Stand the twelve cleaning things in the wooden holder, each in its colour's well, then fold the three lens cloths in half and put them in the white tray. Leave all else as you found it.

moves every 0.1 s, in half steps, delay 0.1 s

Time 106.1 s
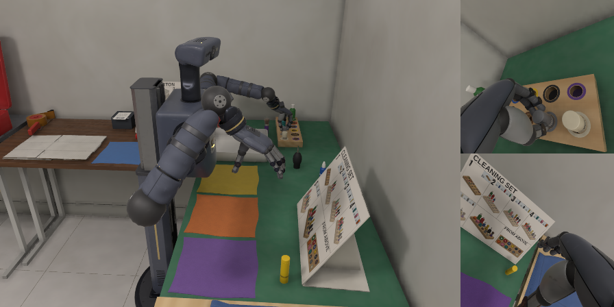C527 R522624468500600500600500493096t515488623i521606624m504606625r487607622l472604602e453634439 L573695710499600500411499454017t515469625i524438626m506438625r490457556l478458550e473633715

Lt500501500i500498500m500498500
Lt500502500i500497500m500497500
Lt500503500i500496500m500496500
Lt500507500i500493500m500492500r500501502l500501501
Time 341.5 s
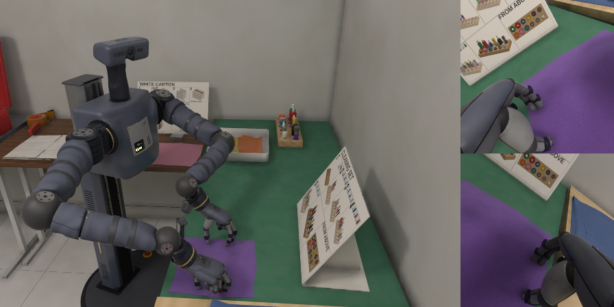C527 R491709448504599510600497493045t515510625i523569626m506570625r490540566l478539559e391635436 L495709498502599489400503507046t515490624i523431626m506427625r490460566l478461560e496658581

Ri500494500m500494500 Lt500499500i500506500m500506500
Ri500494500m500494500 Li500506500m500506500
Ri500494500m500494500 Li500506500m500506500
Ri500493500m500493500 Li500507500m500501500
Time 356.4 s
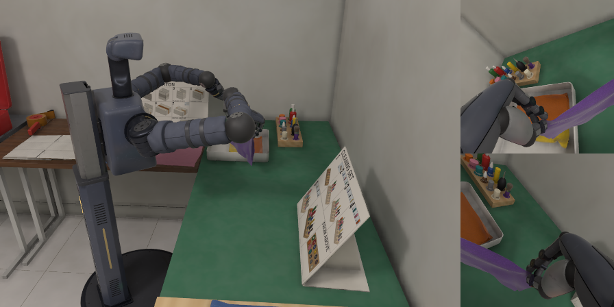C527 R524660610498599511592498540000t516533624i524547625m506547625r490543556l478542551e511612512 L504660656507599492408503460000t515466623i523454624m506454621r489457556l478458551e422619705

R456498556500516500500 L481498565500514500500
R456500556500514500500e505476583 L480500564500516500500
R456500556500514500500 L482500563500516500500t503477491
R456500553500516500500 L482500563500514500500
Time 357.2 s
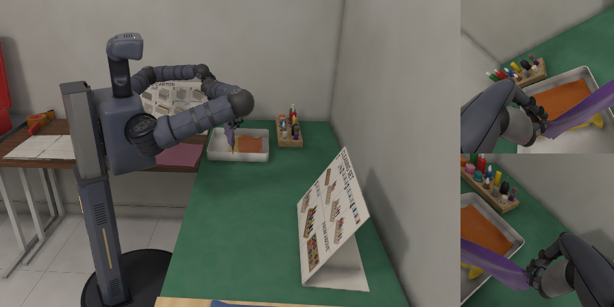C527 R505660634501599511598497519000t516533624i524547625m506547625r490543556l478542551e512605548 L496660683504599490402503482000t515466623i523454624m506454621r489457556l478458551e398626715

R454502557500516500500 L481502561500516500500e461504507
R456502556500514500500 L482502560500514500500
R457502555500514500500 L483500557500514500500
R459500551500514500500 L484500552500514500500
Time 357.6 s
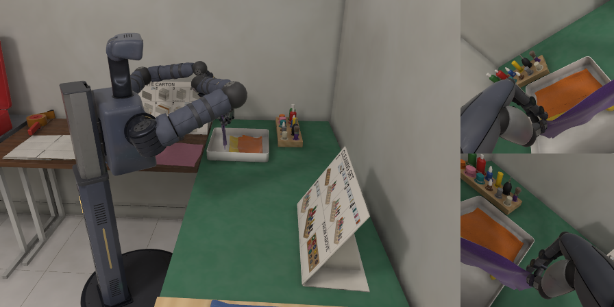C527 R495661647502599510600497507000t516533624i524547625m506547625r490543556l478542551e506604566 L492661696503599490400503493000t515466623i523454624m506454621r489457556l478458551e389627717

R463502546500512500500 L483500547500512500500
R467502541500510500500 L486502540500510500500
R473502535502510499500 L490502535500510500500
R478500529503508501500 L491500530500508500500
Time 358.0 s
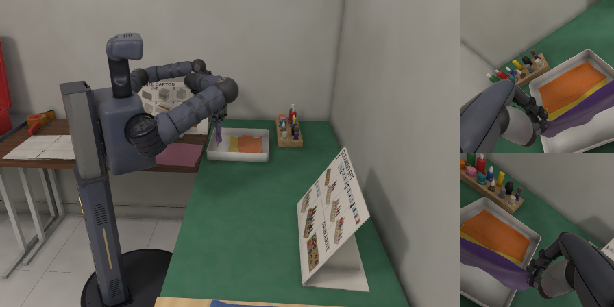C527 R487661656503599510600497498000t516533624i524547625m506547625r490543556l478542551e499604580 L488661706503599489400503502000t515466623i523454624m506454621r489457556l478458551e385629717

R482500524501506502500 L491500523500506500500
R485500517500504500500 L494500516
R489500512 L496500512500504500500
R494500506500502500500
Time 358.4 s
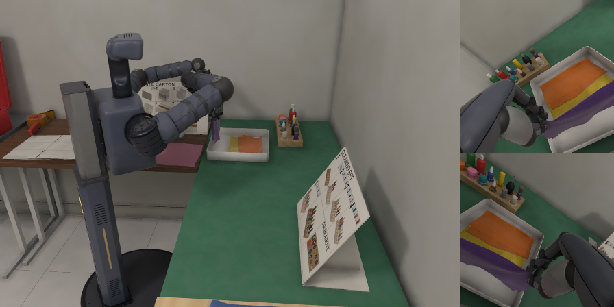C527 R484661661503599510600497494000t516533624i524547625m506547625r490543556l478542551e494605587 L487661711502599489400503506000t515466623i523454624m506454621r489457556l478458551e384629717

hold
hold
hold
hold
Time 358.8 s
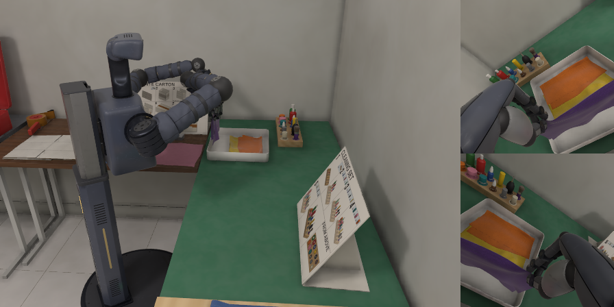C527 R483661662503599510600497493000t516533624i524547625m506547625r490543556l478542551e493605588 L487661711502599489400503507000t515466623i523454624m506454621r489457556l478458551e384630717

hold
hold
hold
hold
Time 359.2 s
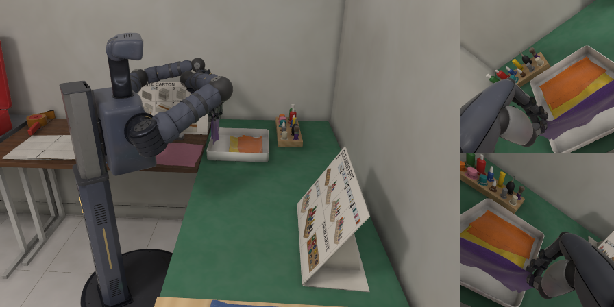C527 R483661662503599510600497493000t516533624i524547625m506547625r490543556l478542551e494605588 L487661711502599489400503507000t515466623i523454624m506454621r489457556l478458551e384630717

hold
hold
L500500500
hold
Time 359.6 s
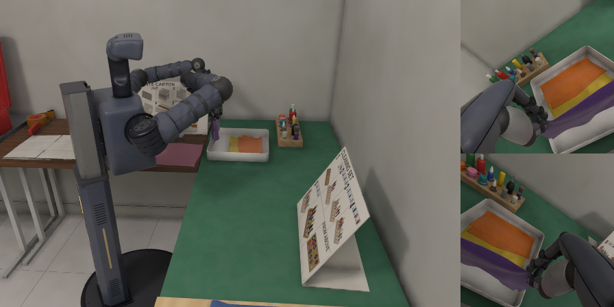C527 R483661662503599510600497493000t516533624i524547625m506547625r490543556l478542551e494605588 L487661711502599489400503507000t515466623i523454624m506454621r489457556l478458551e384630717

hold
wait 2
R498506501 L497506499
R497512499 L497512499
R497516499 L496516501
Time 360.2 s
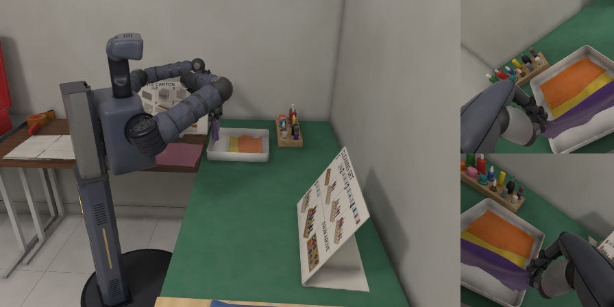C527 R483662662503599510600497493000t516533624i524547625m506547625r490543556l478542551e493605588 L486662711502599489400503507000t515466623i523454624m506454621r489457556l478458551e384630718

R497518499 L496518501503500501500
R497522499 L496522501
R496524498e506526506 L497526499
R497526499e511538505 L499528498
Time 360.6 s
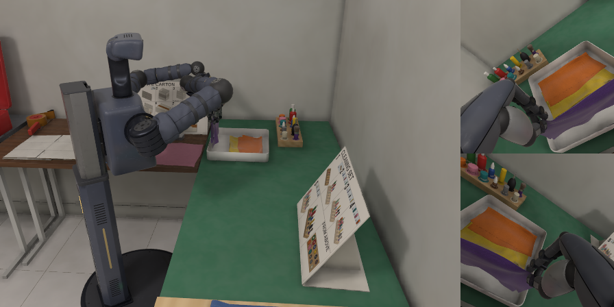C527 R482666662503599510600497493000t516533624i524547625m506547625r490543556l478542551e494607589 L486666711502599490400502507000t515466623i523454624m506454621r489457556l478458551e383631718

R500530500e508532504 L500530500
R503532498e507524500 L502532499
R504534499e508536502 L504534499
R509532499e510542501 L509532499
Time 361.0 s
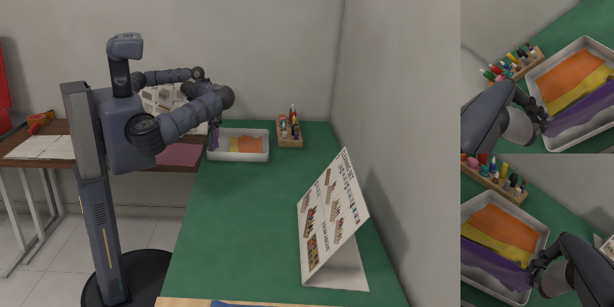C527 R483673662503599510600497493000t516533624i524547625m506547625r490543556l478542551e495614589 L486673711502599490400502507000t515466623i523454624m506454621r489457556l478458551e382633718

R516528499e511532495 L516528499
R527522497 L525522498
R533518495 L534518497
R537516494501500497500e514522486 L537518494501500497500
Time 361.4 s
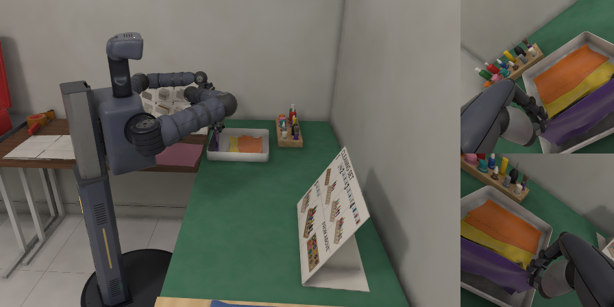C527 R487679661503599510600497493000t516533624i524547625m506547625r490543556l478542551e498620589 L490679711502599490400502507000t515466623i523454624m506454621r489457556l478458551e385635717

R538518496e516534484 L538518496e531500496
R537520497e514530486 L537518497e533502495
R537520497501500497500e511518488 L537516497501500497500e537508494
R534520497e511522488 L534522497e534512494
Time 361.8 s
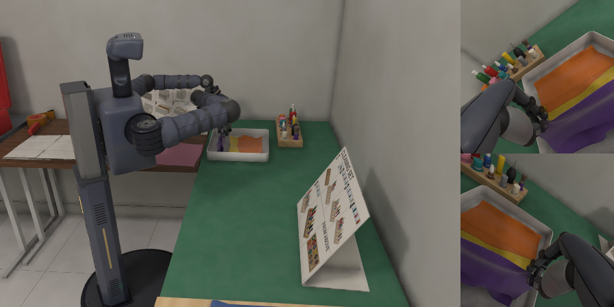C527 R495683661504599510600496493000t516533624i524547625m506547625r490543556l478542551e501626585 L498683710503599490400504507000t515466623i523454624m506454621r489457556l478458551e392636717

R532522498e509522489 L532522498e529510493
R531524496499500498500e508518490 L529524497501500497500
R529526497499500496500 L528526498499500496500
R525528498 L525526498
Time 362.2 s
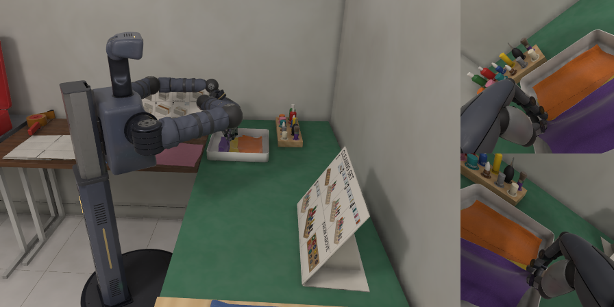C527 R502688660506599510600495493000t516533624i524547625m506547625r490543556l478542551e503630583 L505688710505599490400505507000t515466623i523454624m506454621r489457556l478458551e399638715

R522526497501500497500 L523526499499500496500
R522526497501500497500 L522528497
R521526498499500496500 L521528498499500496500
R519526497 L519526499
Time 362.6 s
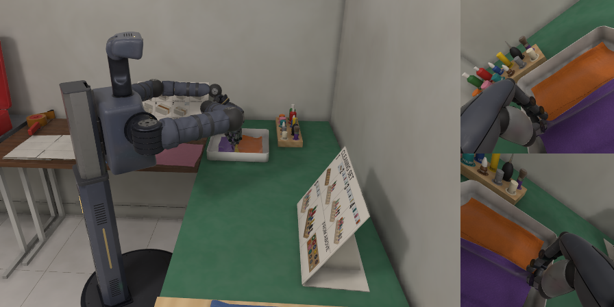C527 R507694660508599510599492493000t516533624i524547625m506547625r490543556l478542551e504633582 L510694709507599489401508507000t515466623i523454624m506454621r489457556l478458551e404642713

R518524498501500497500 L518522498501500497500
R518522498 L518522498
R515522497 L515520497
R513518498 L513518498501498497500
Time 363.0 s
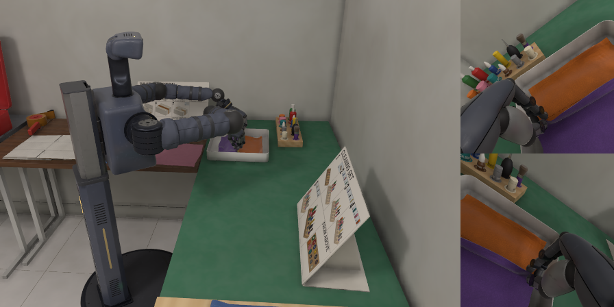C527 R511699660510599510599491493000t516533624i524547625m506547625r490543556l478542551e504635581 L514699709508599489401509507000t515466623i523454624m506454621r489457556l478458551e407645712

R512516499501500497500 L512516499
R509514499 L510514501
R507512500 L509510499
R504506499 L504506499
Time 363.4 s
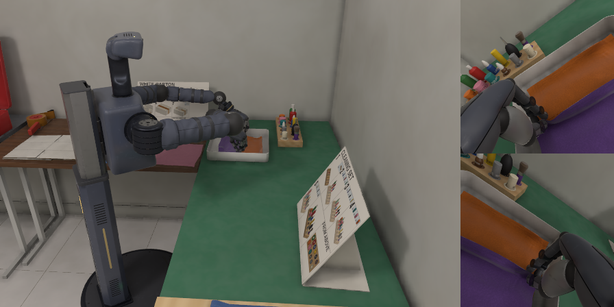C527 R513702659511599510599490493000t516533624i524547625m506547625r490543556l478542551e504637581 L517702709509599490401510506000t515466623i523454624m506454621r489457556l478458551e410647710

hold
hold
hold
L500500500
Rt502525490i496490495m499491494r500500501 Lt502480492i497510495m500502498r500500501l500500501
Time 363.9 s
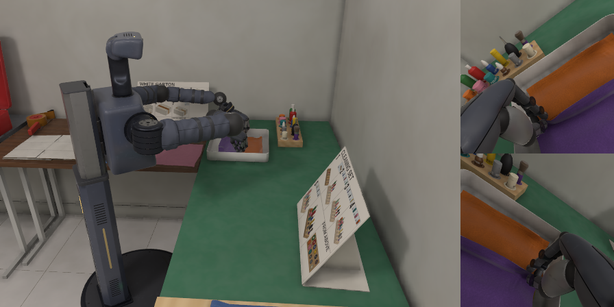C527 R514703659511599510599489493000t516533624i524547625m506547625r490543556l478542551e504637581 L517703709510599490401510506000t515466623i523454624m506454621r489457556l478458551e410647710

Rt501512496i500505501m500503499r500499502l500500502 Lt501491497i500497500m500492502r501502503l500500503
Rt500496500i501515502m501517501r500498505l501497505 Lt500505501i500483502m501481504r500502505l501502506
Rt500490501i502521501m501519501r500497508l501497507 Lt499512502i499478501m500479504r500502508l501502507
Rt499486502i500519500m502519501 Lt499514502i499481500m500484502
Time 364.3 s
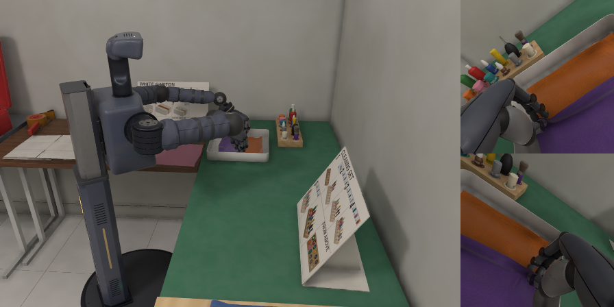C527 R514703659511599510599489493001t516536623i524553626m505553624r490542558l478541553e504637581 L517703709510599490401510506001t516463622i525449625m506445623r490459559l478459554e410647710

Rt499492500i499510499m501510500r500499505l500500504 Lm500493501r500500504l501501503
Rt500497500m501504500 Lt500502500i499496500r500500502l500500501
Ll500500501
hold
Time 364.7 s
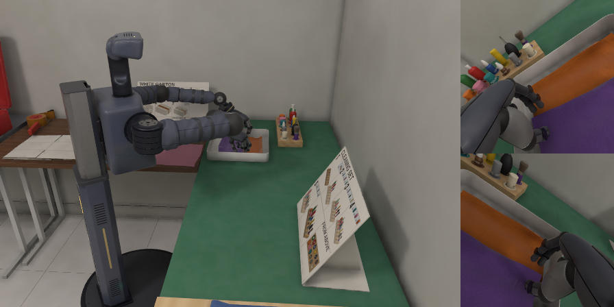C527 R514703659511599510599489493032t515523624i523570625m506570625r490540566l478539560e504637581 L517703709510599490401510506031t515476624i524430625m506430626r490460566l479461559e410647710

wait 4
R500498500 L500498500
L500496500
R500496500 L500494500
R500494500 L500494500
R500490500 L500490500
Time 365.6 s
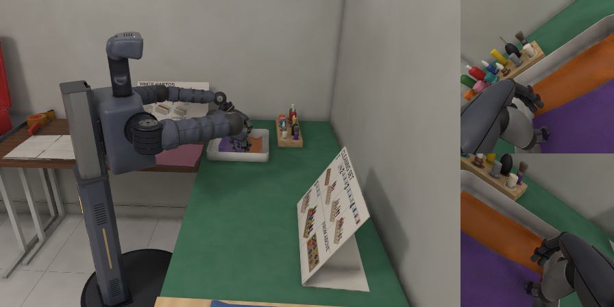C527 R514702660511599510599489493032t515523625i523570625m506570625r490540566l478539560e504637581 L517702709510599490401510506031t515476624i524430625m506430626r490460566l478461560e410647710

R499486498 L499486498
R499482498 L499482498
R500478500 L500480500
R498476501 L498478501
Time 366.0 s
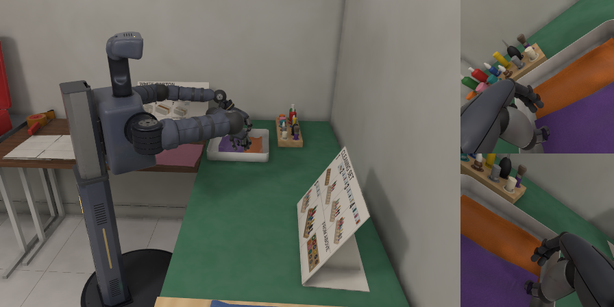C527 R514699659511599510599489493032t515523625i523570625m506570625r490540566l478539560e504636581 L517699709510599490401510506031t515476624i524430625m506430626r490460566l478461560e410646711

R497478499 L497478499
R497482499 L497482499
R500488500 L498488501
R500496500
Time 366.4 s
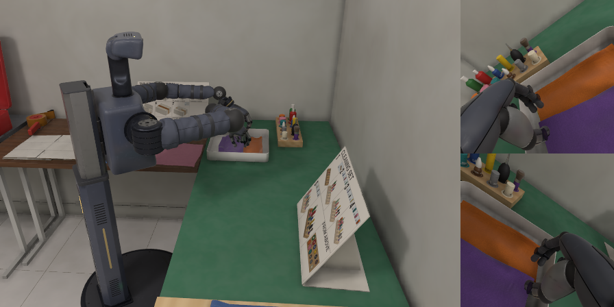C527 R513695660511599510599489493032t515523625i523570625m506570625r490540566l478539560e505633580 L517695709510599490401510506031t515476624i524430625m506430626r490460566l478461560e409644711

L500498500
hold
hold
R497488492500498500500t500492500i500508500m500508500 L497488495t500509500i500492500m500492500e498488504
R497474485499496503500t500484500i500517500m500516500 L495474489498498501500t500517500i500483500m500483500e494480506
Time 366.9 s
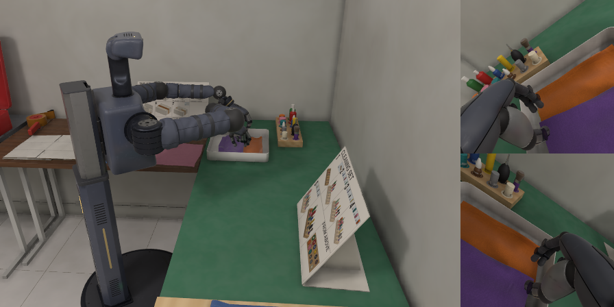C527 R513695659511599510599490493032t515523625i523570625m506571625r490540566l478539560e505633580 L517695709510599490401510506032t515476624i524430625m506430626r490460566l478461560e409644711

R499460477499496503500t500477500i500523500m500523500 L491458482499496503500t500524500i500477500m500477500e493474507
R498448472499496503500t500476500i500525500m500525500 L489450476499496503500t500525500i500475500m500475500e486472507
R498440461499494503500t500480498m500521500 L485440467499494503500t500521498m500480499
R497436452499490503500t500488498 L480436456501492504500i500492499m500488499
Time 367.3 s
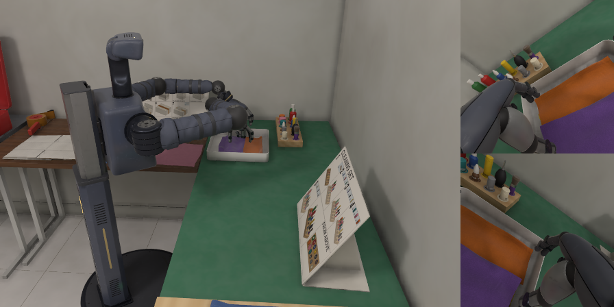C527 R513685654509599510600491497088t515496625i524600626m507598626r490540566l478539560e507628575 L515685705509599489400509504089t515505625i524400626m506402626r490460566l478461560e407639713

R500444435499486503500i500504499 L475444437499486503500i500496499
R504458420499482503500 L471458423499482503500
R506472412499480503500 L470474415499480503500
R508482411499480503500 L470482412499478503500
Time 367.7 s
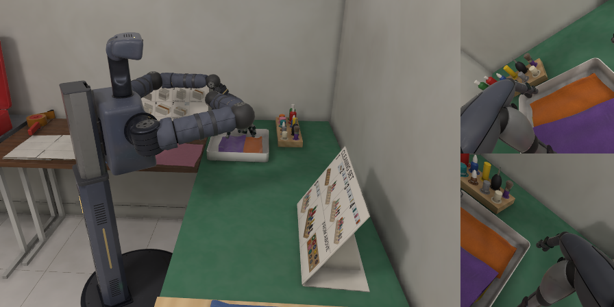C527 R513675642507599511600493506096t515488623i524604625m507607625r490540566l478539560e513621560 L510676693508599490400507495096t515512623i524395625m506394625r490460566l478461560e404632714

R508486411499480503500 L469486410497478502500
R508486411499480503500 L468486408498480501500e516480494
R508486411498480501500 L468486406499480503500
R506486412498480501500 L470486405499480503500
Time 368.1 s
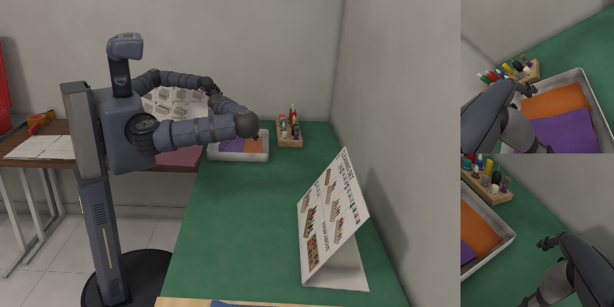C527 R515671620503599511597494523096t515488623i524605625m507607625r490540566l478539560e516619535 L502672672508599491403506477096t515513623i524394624m506394625r490460566l478461560e405628714

R507486413499480503500 L468486406499480503500
R508486415499480503500 L470486407498480501500
R506486419498480501500 L470486412498480501500e560474467
R504488427498482501500 L473486420499482503500e560474465
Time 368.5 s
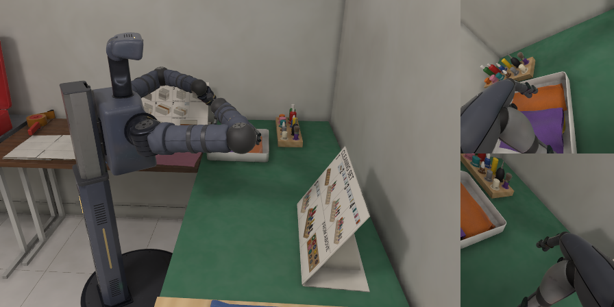C527 R517668602500599511593495538096t515488623i524605625m507607625r490540566l478539560e512620510 L496669651509599492407505463096t515513623i524394624m506394625r490460566l478461560e415625710

R505490439499486503500 L478488431499486503500
R504492452499488503500 L482492445498488501500
R503494465500492500500 L486496461498492501500
R503494476500494500500 L489496473499494503500
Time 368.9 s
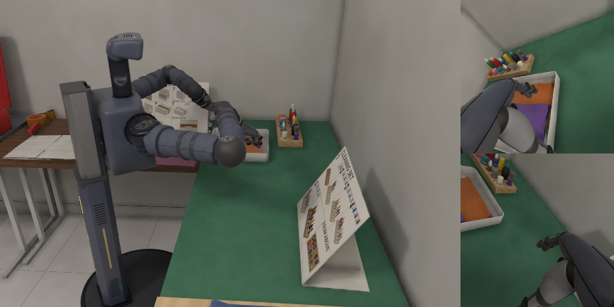C527 R517667589498599511588497547096t515488623i524605625m507607625r490540566l478539560e504622492 L492666638509599492412504453096t515513623i524394624m506394625r490460566l478461560e427621702

R502496489
L498500497500500500500
hold
hold
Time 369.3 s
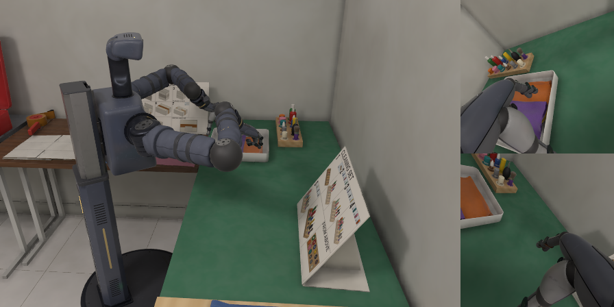C527 R518666587498599511587497549096t515488623i524605625m507607625r490540566l478539560e501623488 L491666635508599493413504452096t515513623i524394624m506394625r490460566l478461560e430620700

hold
R499500498
hold
hold
hold
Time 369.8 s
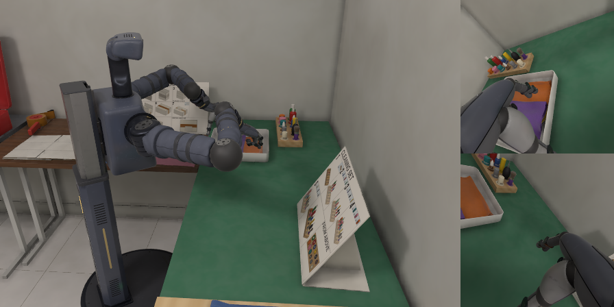C527 R518666587498599511587497549096t515488623i524605625m507607625r490540566l478539560e501623488 L491666635508599492412504452096t515513623i524394624m506394625r490460566l478461560e430620700

hold
hold
hold
hold
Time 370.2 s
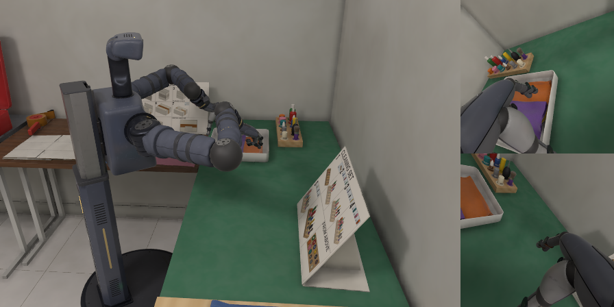C527 R518666587498599511587497549096t515488623i524605625m507607625r490540566l478539560e501623488 L491666635508599492412504452096t515513623i524394624m506394625r490460566l478461560e430620700

hold
hold
